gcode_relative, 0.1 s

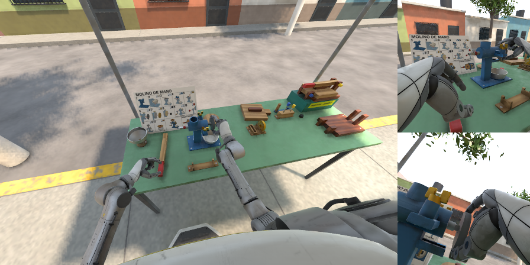R 684 -216 173, 84 27 -46, 50 -6 87, 50, tips 11 6 134, 17 95 136, 7 49 67, -11 46 60. L 479 123 121, 17 -67 -72, -93 13 -34, 20, tips 14 -25 134, 17 -76 135, 7 -47 80, -10 -43 71. Base. Head -12 49. Camera 131 -15 758, 64 -13 -75, -20 -98 0

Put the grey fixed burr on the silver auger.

T1 G91 G1 X0.0 Y0.0 Z0.0 A0.0 B0.0 C0.0 S34.7
T2 G91 G1 X0.0 Y0.0 Z0.0 A0.0 B0.0 C0.0 S19.9
